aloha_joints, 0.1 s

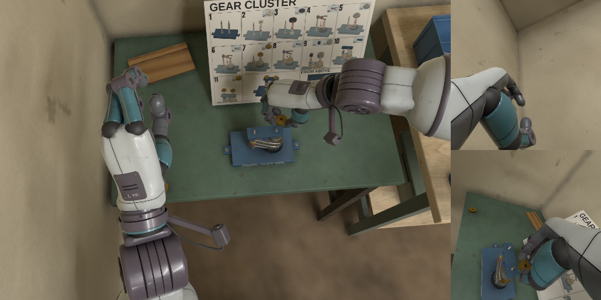R joints 91 44 -99 102 71 -43 21, 685 -64 1028, -1 0 -100, 71 71 0, 17, tips 20 37 153, 34 75 155, 8 75 155. L joints 23 15 -2 135 1 -34 34, 644 194 1387, 95 -28 -15, -22 -23 -95, 14, tips 24 -34 133, 26 -83 135, 9 -54 93. Torso joints 569. Camera 369 153 1849, 32 -8 -95, -26 -97 -1
[0.400, 0.260, -0.031, 2.357, 0.010, -0.586, 0.600, 0.12, 0.024, -0.034, 0.133, 0.026, -0.083, 0.135, 0.009, -0.054, 0.093, 1.594, 0.762, -1.724, 1.788, 1.241, -0.759, 0.367, 0.14, 0.020, 0.037, 0.153, 0.034, 0.075, 0.155, 0.008, 0.075, 0.155, 0.569]

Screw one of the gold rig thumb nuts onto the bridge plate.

[0.399, 0.260, -0.032, 2.356, 0.010, -0.586, 0.600, 0.12, 0.024, -0.034, 0.133, 0.026, -0.082, 0.135, 0.009, -0.054, 0.093, 1.586, 0.758, -1.726, 1.791, 1.227, -0.756, 0.379, 0.02, 0.021, 0.056, 0.148, 0.032, 0.064, 0.152, 0.008, 0.067, 0.152, 0.569]
